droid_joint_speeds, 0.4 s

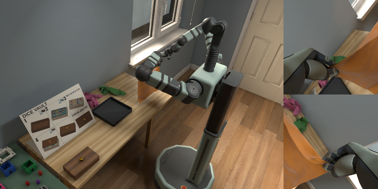R joints 149 29 40 128 42 10 -9, 483 -137 268, 9 3 -100, 99 14 9, 0, tips 14 36 103, 17 48 105, 3 46 105, -11 43 102. L joints 118 36 82 122 74 17 -11, 490 98 269, 9 -7 -99, -99 14 -10, 0, tips 13 -35 105, 21 -42 106, 2 -37 105, -9 -36 47. Torso joints 735. Base. Camera -263 1276 1194, 41 -67 -62, -82 -57 8

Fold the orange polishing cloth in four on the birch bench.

[-0.22, -0.05, -0.05, -0.11, -0.09, 0.16, -0.08, 1.00, 0.000, 0.000, 0.000, 0.000, 0.000, 0.000, 0.000, 0.000, 0.000, 0.000, 0.000, 0.000, 0.04, -0.14, -0.33, -0.11, -0.21, 0.13, -0.05, 1.00, 0.000, 0.000, 0.000, 0.000, 0.000, 0.000, 0.000, 0.000, 0.000, 0.000, 0.000, 0.000, 0.001, 0.000, 0.000, 0.000]
